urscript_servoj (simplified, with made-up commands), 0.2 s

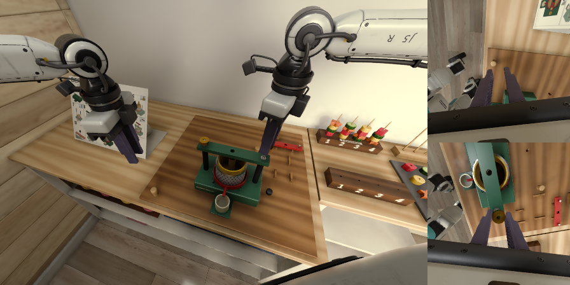R joints 122 53 -110 114 -71 88 19, 402 -235 239, 0 -1 -100, 63 -78 1, 29. L joints 114 27 -113 90 -68 80 130, 489 130 205, 0 0 -100, 96 -29 0, 25. Torso joints 377. Base. Head -14 45. Camera 149 -19 549, 69 -17 -71, -24 -97 0
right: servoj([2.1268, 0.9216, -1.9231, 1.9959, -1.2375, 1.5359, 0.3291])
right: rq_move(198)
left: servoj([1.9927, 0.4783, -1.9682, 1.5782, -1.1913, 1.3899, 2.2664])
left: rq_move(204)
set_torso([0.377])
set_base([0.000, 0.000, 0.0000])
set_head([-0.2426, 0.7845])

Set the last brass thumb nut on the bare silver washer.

right: servoj([2.1193, 0.9205, -1.9226, 2.0104, -1.2399, 1.5241, 0.3439])
right: rq_move(223)
left: servoj([1.9927, 0.4791, -1.9684, 1.5791, -1.1917, 1.3890, 2.2666])
set_base([0.000, 0.000, -0.0002])
set_head([-0.2405, 0.7845])
